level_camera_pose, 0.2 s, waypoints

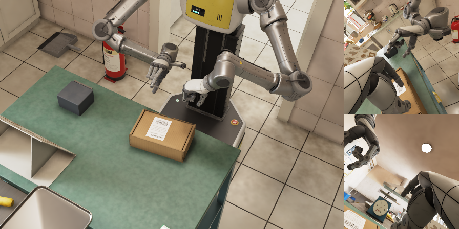R -12 1366 1335, -30 47 -83, -16 -88 -45, 42, tips 12 11 134, 16 91 136, 7 47 80, -11 43 71. L 148 1346 1245, 0 100 0, 93 0 -36, 20, tips 14 -25 134, 17 -76 135, 7 -47 80, -11 -43 71. Base. Camera 2362, 4 75 66, 100 -5 0
R497842584470547417484412455042t500500500i500500500m500500500r500500500 L537837561500600500593500464020t500500500i500500500m500500500r500500500 B500500500

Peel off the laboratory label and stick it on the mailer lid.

L545835562500600500593500464034t498511500i499489500
